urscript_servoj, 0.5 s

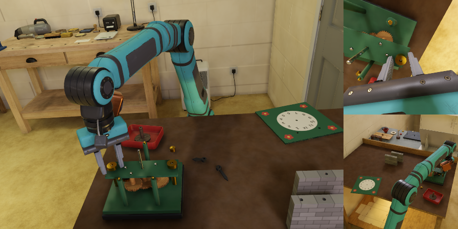R joints 10 20 69 0 90 131, 852 -134 1002, 1 0 -100, 63 -78 1, 35. Base. Camera 1335 164 1453, -83 -21 -51, -19 98 -10
servoj([0.1677, 0.3552, 1.2098, -0.0008, 1.5659, 2.2931])
rq_move(173)
set_base([0.000, 0.000, 0.0000])

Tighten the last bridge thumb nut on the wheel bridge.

servoj([0.1486, 0.3097, 1.2091, -0.0167, 1.5547, 2.0346])
rq_move(198)
set_base([0.000, 0.000, 0.0004])
